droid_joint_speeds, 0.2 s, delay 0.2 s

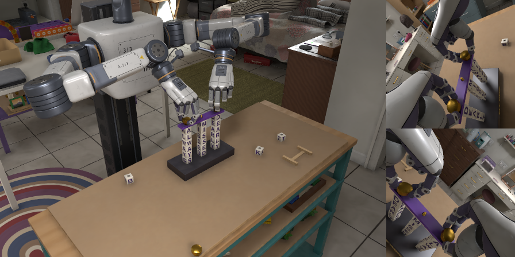R joints 96 38 -82 125 65 -87 75, 476 -65 1013, 0 0 -100, 98 21 0, 18, tips 11 29 124, 25 61 125, 6 63 125, -10 43 55, -22 42 51. L joints 99 45 -87 118 86 -61 23, 480 62 1014, 0 0 -100, -60 80 0, 19, tips 14 -29 124, 24 -63 125, 5 -63 125, -10 -43 56, -22 -42 51. Torso joints 634. Base. Camera 1189 -668 1564, -63 56 -53, 67 74 -1

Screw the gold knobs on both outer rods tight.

[0.00, 0.00, 0.00, 0.00, 0.00, 0.00, 0.00, 0.94, -0.069, -0.122, 0.040, 0.018, 0.057, 0.018, 0.001, 0.053, 0.020, 0.000, 0.000, 0.000, 0.000, 0.000, 0.000, 0.00, 0.00, 0.00, 0.00, 0.00, 0.00, 0.00, 0.94, 0.016, 0.095, 0.032, 0.009, -0.056, 0.018, -0.004, -0.053, 0.023, 0.000, 0.000, 0.000, 0.000, 0.000, 0.000, 0.000, 0.000, 0.000, 0.00]
